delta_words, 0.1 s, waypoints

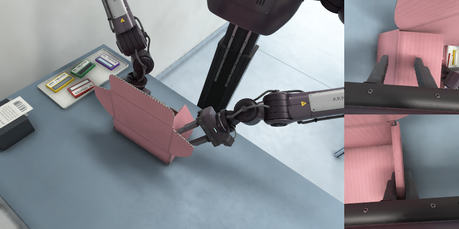R -73 704 521, -22 92 -34, -84 0 55, 9. L 129 627 388, -72 69 -4, -64 -65 42, 46. Base. Camera 732, 11 79 60, 99 -13 0

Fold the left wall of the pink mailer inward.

R down 1 tipaway 0 close 9 L left 13 down 14 away 10 tipnear 3 tipright 4 close 1 B500500500
